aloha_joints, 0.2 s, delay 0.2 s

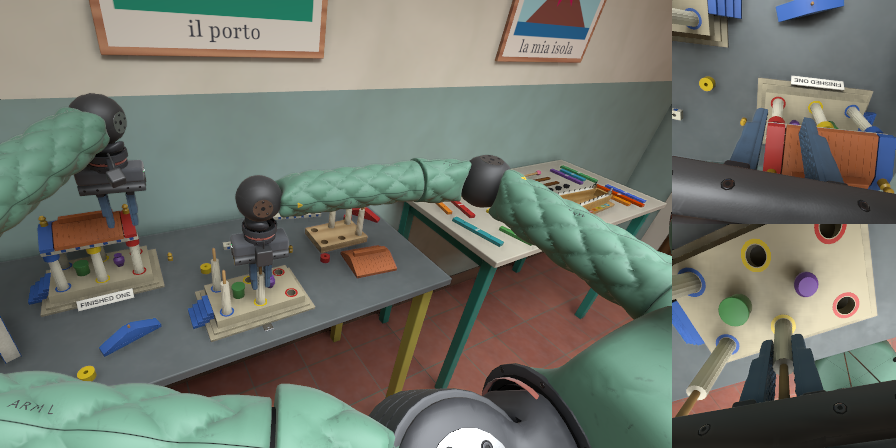R joints 93 -9 -91 88 -87 88 -93, 578 387 94, -1 0 -100, 17 -98 0, 16. L joints 124 81 -113 100 96 -98 28, 665 660 211, 0 0 -100, -17 98 0, 32. Torso joints 469. Camera -58 411 651, 82 -23 -53, -21 -97 9
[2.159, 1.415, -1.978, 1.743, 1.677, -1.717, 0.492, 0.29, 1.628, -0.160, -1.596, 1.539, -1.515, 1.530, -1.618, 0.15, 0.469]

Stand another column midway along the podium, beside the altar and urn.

[2.159, 1.415, -1.978, 1.743, 1.677, -1.717, 0.492, 0.29, 1.628, -0.161, -1.596, 1.539, -1.517, 1.530, -1.617, 0.33, 0.469]
